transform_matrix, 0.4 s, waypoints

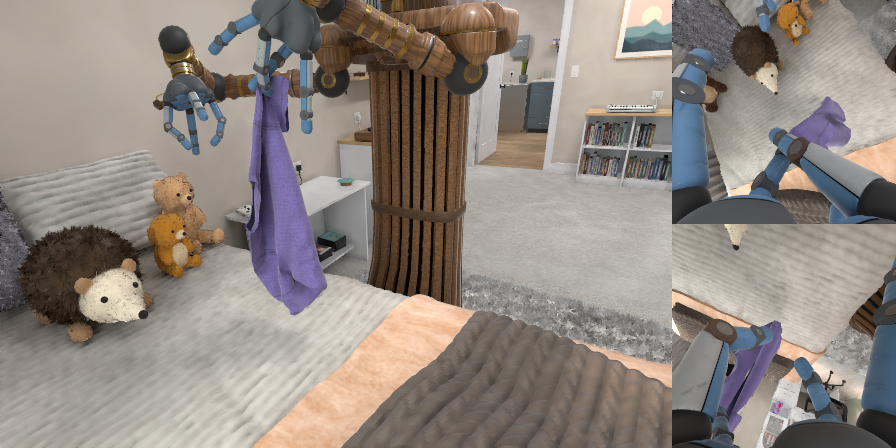R 654 -280 448, 19 38 -91, -89 45 0, 46, tips 0 -33 179, 144 0 159, 0 33 179, -146 0 158. L 733 54 589, 12 -63 -76, -98 -19 0, 0, tips 0 -15 171, 116 0 177, -20 8 167, -129 0 171. Base. Camera 1304 660 618, -74 -56 -37, -59 81 -7
right matrix: -0.407 -0.893 0.191 0.654 -0.810 0.450 0.377 -0.280 -0.423 -0.001 -0.906 0.448; gripper: 0.046; thumb: 0.000 -0.033 0.179; index: 0.144 0.000 0.159; middle: 0.000 0.033 0.179; ring: -0.146 0.000 0.158
left matrix: 0.149 -0.981 0.124 0.733 -0.750 -0.193 -0.633 0.054 0.645 0.001 -0.764 0.589; gripper: 0.000; thumb: 0.000 -0.015 0.171; index: 0.116 0.000 0.177; middle: -0.020 0.008 0.167; ring: -0.129 0.000 0.171
base: 0.000 0.000 0.000

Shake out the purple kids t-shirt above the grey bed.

right index: 0.146 0.000 0.158; middle: 0.001 0.034 0.178
left matrix: 0.149 -0.981 0.124 0.733 -0.750 -0.193 -0.633 0.054 0.645 0.001 -0.764 0.590; thumb: 0.000 -0.030 0.158; middle: 0.000 0.033 0.147; ring: -0.130 0.000 0.171
